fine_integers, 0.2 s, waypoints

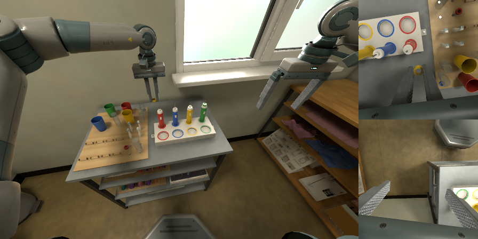R 498 -388 1039, 0 0 -100, 0 100 0, 128. L 647 118 977, 0 1 -100, -18 98 1, 20. Base. Camera 137 -3 1323, 71 -1 -70, -2 -100 0
49763,-38793,103869,-21,-31392,16,12800,64729,11827,97684,2794,-31269,-164,2045,0,0,0

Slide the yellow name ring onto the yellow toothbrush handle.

49761,-38794,103867,-20,-31395,-2,12800,64238,4876,99244,2790,-31290,-82,1057,-9,-2,-6
